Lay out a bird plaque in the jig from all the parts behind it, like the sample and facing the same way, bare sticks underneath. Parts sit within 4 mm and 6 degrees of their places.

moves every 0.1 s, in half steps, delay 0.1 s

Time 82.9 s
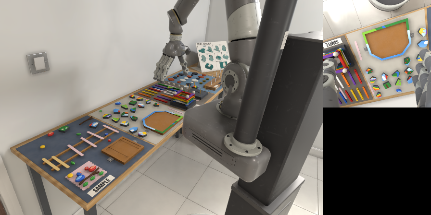C527 R519584513500600500420500440152t500408676i530590678m500590678r470590678e553460437

hold
Ri500503499r500503499
Ri500513494r500513494
Ri500520490r500520490
Ri500528483r500528483
Ri500522485r500522485
Ri500512490r500512490
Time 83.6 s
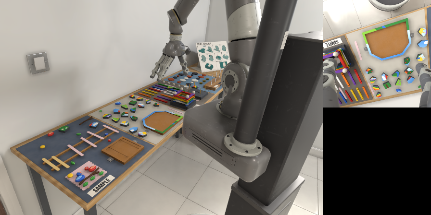C527 R519584513500600500420500440152t500407676i530615665m500590678r470615665e553460437

Ri500506494r500506494
Ri500504496r500504496
Ri500503497r500503497
Ri500503497r500503497 B500500498
B500500492
Ri500503497r500503497 B500500483
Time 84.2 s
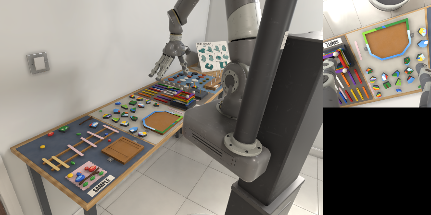C527 R519584513500600500420500441152t500407676i530619662m500590678r470619662e553460437

Ri500503497r500503497 B500500474
R502500502 B500500466
B500500459
Ri500506495r500506495 B500500452
R502500500r500506495 B500500446
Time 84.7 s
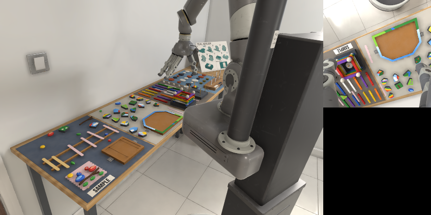C527 R533584518500600500414500450152t500407676i530615665m500590678r470615665e558460439

B500500440
Ri500505496r500505496 B500500435
Ri500505496r500505496 B500500431
Ri500505496r500505496 B500500427
Ri500504496r500504496 B500500424
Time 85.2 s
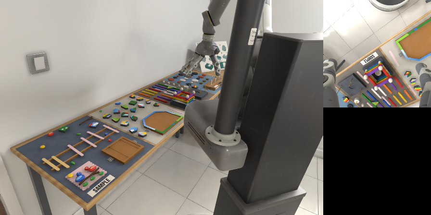C527 R565584525500600500404500472152t500407676i530621661m500590678r470620661e571460442

R502500500 B500500421
Ri500503497r500503497 B500500420
Rr500503497 B500500420
B500500421
Ri500504496 B500500422
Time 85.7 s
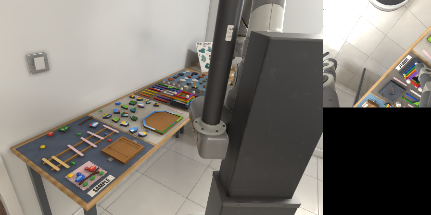C527 R607584522500600500400500502152t500407676i530622660m500590678r470621660e587460442

Rr500503497 B500500424
B500500427
Ri500503498 B500500431
Rr500503497 B500500435
B500500441
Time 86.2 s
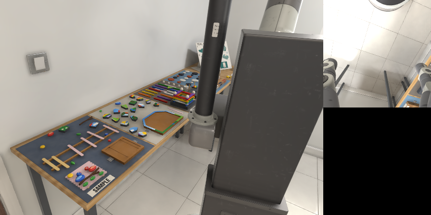C527 R644584508500600500405500530152t500407676i530622659m500590678r470619662e602460437

Rr500503497 B500500447
Rr500503497 B500500454
R498500502r500503497 B500500461
B500500468
B500500476
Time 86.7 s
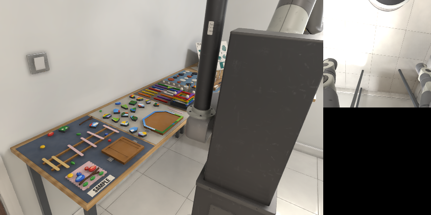C527 R666584492500600500413500549152t500407676i530624657m500590678r470617664e611460431

R498498500 B500500485
Rr500506495 B500500493
B501500501
B504500510
Rr500505496 B508500521
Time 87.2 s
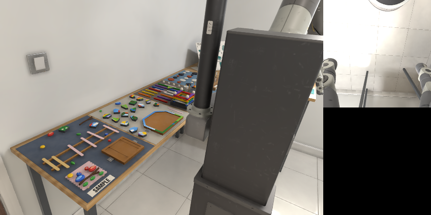C527 R671583488500600500415500553152t500407676i530625657m500590678r470617663e613460429

R499502504r500505496 B512500530
Rr500505496 B515500538
Rr500504496 B518501546
B520501554
R498500500 B523501559
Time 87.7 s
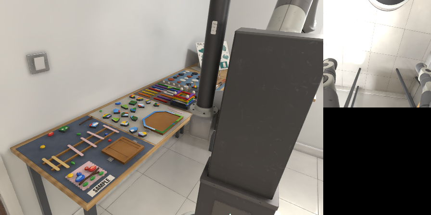C527 R661584505500600500409500542152t500407676i530625657m500590678r470623659e611460440

B526502565
B528502570
R498500502 B529502573
B530502575
B531502578
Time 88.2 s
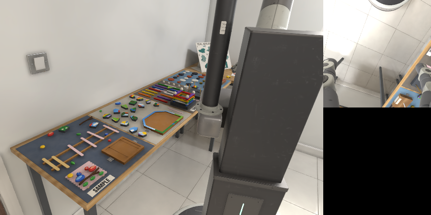C527 R634584537500600500402500517152t500407676i530625657m500590678r470624657e603460460

B531502579
B531503579
B531503577
B529502572
B527502568
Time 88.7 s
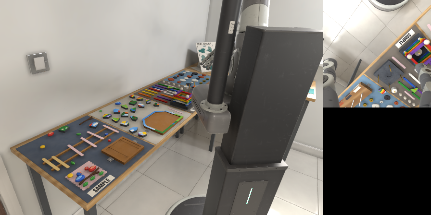C527 R598584561500600500401500489152t500407676i530625657m500590678r470624657e587460481

B526502565
B524502560
B521502552
B518501545
B515501537
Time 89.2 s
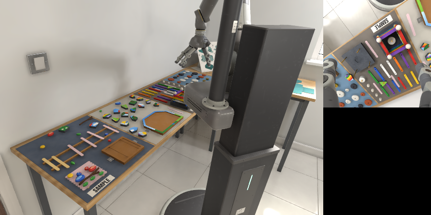C527 R557584575500600500407500463152t500407676i530625657m500590678r470624657e570460493

R502498500 B512501531
B508501522
R502500500 B505501512
R504500499
hold
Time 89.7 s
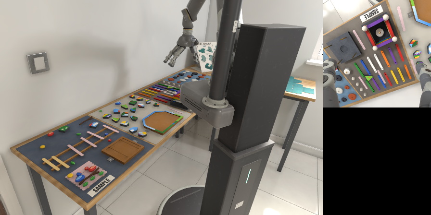C527 R541584577500600500411500454152t500407676i530625657m500590678r470624657e562460497

hold
hold
hold
hold
hold
R485504480 B500500500
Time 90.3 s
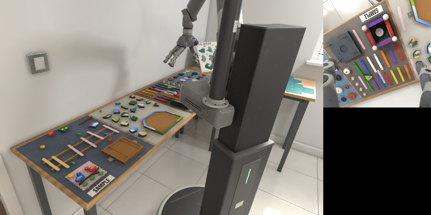C527 R541584577500600500412500453152t500407676i530625657m500590678r470624657e562460497

R467508461500498500500
R449514437500496500500
R437518423500494500500t500504500m500496500
R429518412498494500500t500512500m500488500
R427520409498496502500
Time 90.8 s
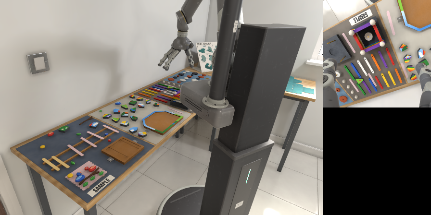C527 R533586566500600500412500452152t500407676i530625657m500590678r470624657e561458491

R425520409500494502500t500510499m500490499
R425520409498494502500t500508499m500490499
R424520407498494502500t500507500m500489500
R425520409498494500500t500507500m500488500
R425520409498494500500t500507500m500487500
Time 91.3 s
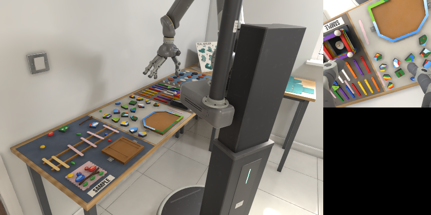C527 R512592541499600500415499447126t500423676i530625657m500572678r470624657e557456482

R425522409498494502500t500507500m500488500
R427520409498494502500t500508500m500488500
R426520407498494502500t500508499m500488500
R424522407498494502500t500509499m500488496
R425520409498494502500t500509500m500488491
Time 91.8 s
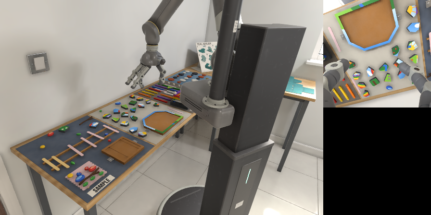C527 R489598512499600499418499442096t500434676i530625657m500552678r470624657e549457480

R425520409498494502500t500510500m500487484
R425520409498494502500t500510500m500488486
R425520409498496502500t500510500m500489491
R425520409498494502500t500511494m500490497
R425520409498494502500t500512489m500489499
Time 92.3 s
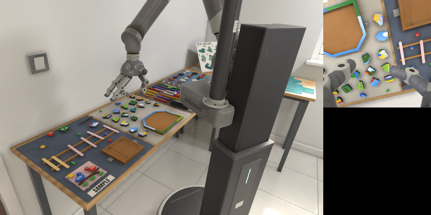C527 R467604486499600498421498438062t500447676i530625657m500532661r470624657e535462479

R425520409498494502500t500512485m500489499
R425520409499494504500t500513487m500495500
R427520409499494504500t500510491m500495500e440532465
R427520409498494502500t500508496
R425520409498494502500t500506499m500498500
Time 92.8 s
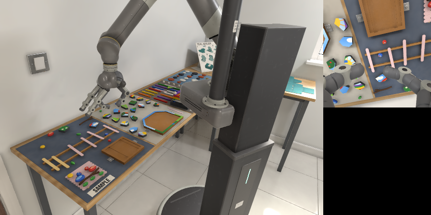C527 R446610460497600498425496434031t500466659i530625657m500520660r470624657e517471473

R425522409498494502500t500505501
R425522409t500507501
R427526409498496502500
R427532410498494502500t500506500
R430542416499494504500t500501500
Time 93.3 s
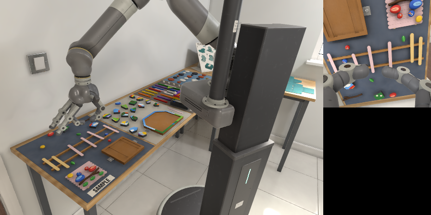C527 R425616434498600496428496431020t500475658i530625657m500518660r470624657e499485461

R432552420499494504500t500502498i500498502m500496498r500499501
R443566432498494502500t500503500i500501500m500499500r500501500
R455578446498494502500t500502499i500499501m500497499r500499501
R473574468t500502501i500500499m500502501r500500499
R488558486499496504500t500501500
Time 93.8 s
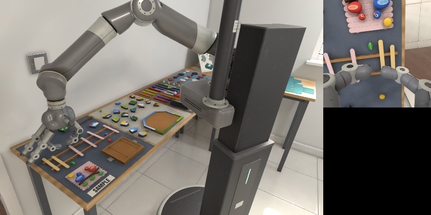C527 R408633413498600496432495427015t500479658i530625657m500516659r470625657e485508449

R496530499i500504496r500503497
R500510502i500503497r500503497
Ri500503497r500503497
R500498502i500503497
Ri500503497r500503497
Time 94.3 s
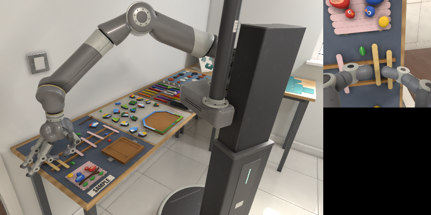C527 R407641411496600495434494426016t500479658i530620661m500518660r470620661e482514448

Ri500503497r500503497
Rr500503497
R500498502i500503497r500503497
Ri500503497
hold
Ri500505496
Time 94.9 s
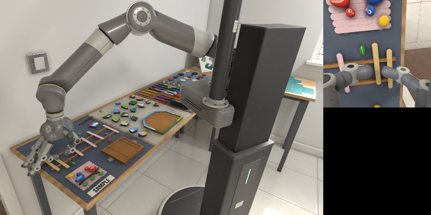C527 R407641412496600495434494426016t500479658i530616664m500518660r470616665e482514448

Ri500506495r500506495
R498510500500502500500
R496528501i500505496
R496536501i500505496r500505496
R498528502i500505496r500505496
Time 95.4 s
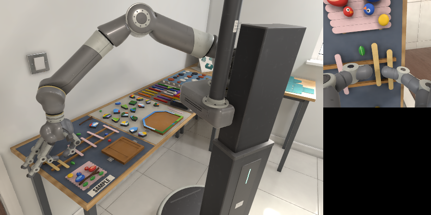C527 R406643412496600495433494426016t500479658i530619662m500518660r470618663e482516447

R500516500500502500500i500503497r500505496
R502510500r500504496
R502506500r500503497
R500502502
hold
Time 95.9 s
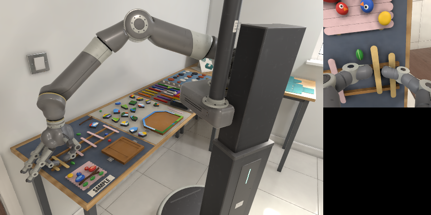C527 R406649412496600495432494427016t500479658i530624658m500518660r470623658e480520447

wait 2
R500502500
R500506500
hold
Rt500500501
hold
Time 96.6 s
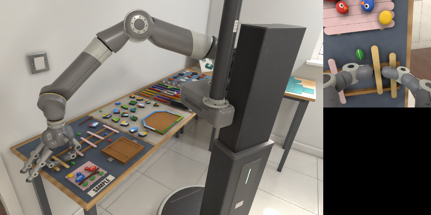C527 R406649412496600495432494427015t500480657i530624657m500518660r470625657e480520447

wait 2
Rt500503501m500496500
Rt500504501m500495500
R500504498t500504501m500495500
Rt500503501m500495500
Rt500503501m500495500
Rt500503501m500495500
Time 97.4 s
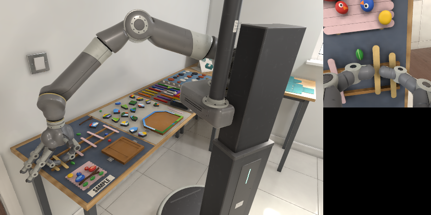C527 R406649412496600496432494427006t500484657i530624657m500513660r470625657e480520447

Rt500499500i500499501m500498499r500499501
R502504500i500496504m500498498r500495504
Ri500494505r500494505
R502500500r500494505
R502494500
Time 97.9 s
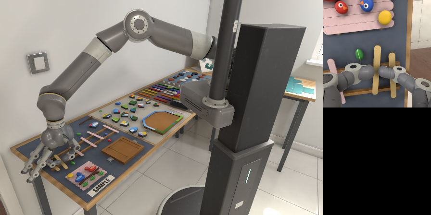C527 R406649412496600495432494427005t500484657i530620661m500512660r470620661e480520447

R502488500t500501500i500497502m500498499r500497503
R500484500
R500488500
Ri500499501r500502498
hold
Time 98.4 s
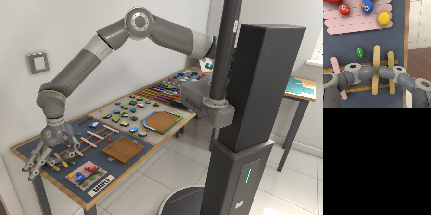C527 R406646412496600495432494427005t500483658i530616664m500511660r470617664e481518447

hold
hold
R511484506502498500500
R527468514502496500500
R557466527500496500500
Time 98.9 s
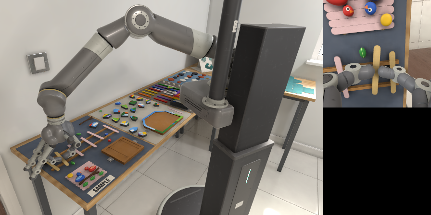C527 R407644413496600496433495426005t500483658i530616664m500511660r470615665e481516447

R586478541500494498500
R601488551502494498500
R608496554504494497500
R610500553504492497500
R610500555501492496500
